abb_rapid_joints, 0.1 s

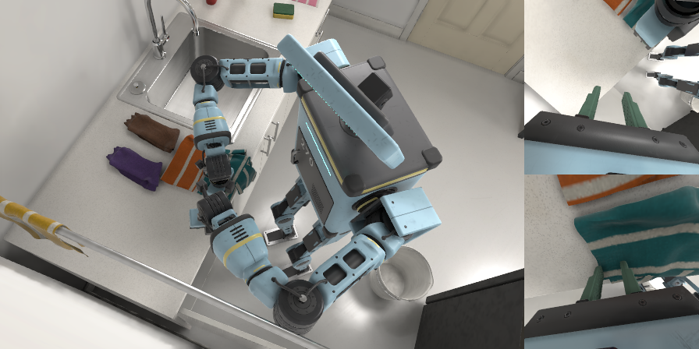R joints 85 32 -100 114 76 -77 127, 345 -95 925, -2 5 -100, -68 -74 -2, 31. L joints 110 24 -103 103 95 -70 -23, 432 41 1076, 12 -16 -98, -97 18 -15, 39. Torso joints 521. Base. Camera 469 400 2173, -21 -38 -90, -94 33 7
T_ROB_R: MoveAbsJ [84.6,31.7,-99.9,113.8,75.7,-77.0,126.7], vmax, fine, tool0;
T_ROB_R: g_MoveTo 31.1;
T_ROB_L: MoveAbsJ [109.6,24.3,-103.1,103.3,95.3,-69.6,-22.9], vmax, fine, tool0;
T_ROB_L: g_MoveTo 39.4;
Set_torso [521.1];
Set_base [0.0,0.0,0.0];

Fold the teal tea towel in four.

T_ROB_R: MoveAbsJ [84.1,32.0,-100.0,113.5,75.6,-76.4,126.2], vmax, fine, tool0;
T_ROB_R: g_MoveTo 28.2;
T_ROB_L: MoveAbsJ [109.6,24.2,-103.1,103.1,95.3,-69.6,-23.0], vmax, fine, tool0;
Set_base [-0.1,0.0,0.0];
